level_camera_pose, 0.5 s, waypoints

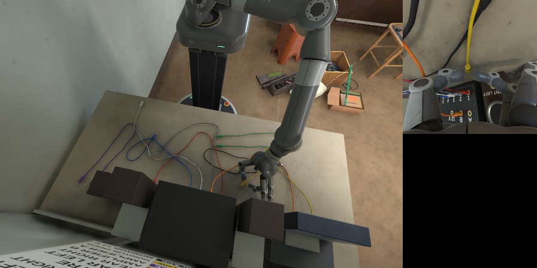R 200 839 163, -42 81 -41, 57 -12 -81, 22, tips 0 -24 158, 30 122 160, 0 22 160, -30 125 157. Base. Camera 863, 0 90 43, 100 0 0
R550710291458581459557488419022t500500500i500500500m500500500r500500500 B500500500

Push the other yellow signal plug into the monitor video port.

R550713291459581459557488419022i500504496r500500501
